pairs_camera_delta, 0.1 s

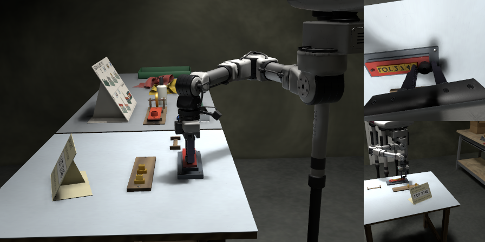R 26 110 1390, 2 97 24, 12 24 -96, 36. Base. Camera 506, -3 -97 -24

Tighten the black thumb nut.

position x=+0 y=+0 z=+0 rotation rx=+0.0 ry=+0.2 rz=+0.0 grip=-35 | base forward=+0 left=+0 turn_left=+0.0
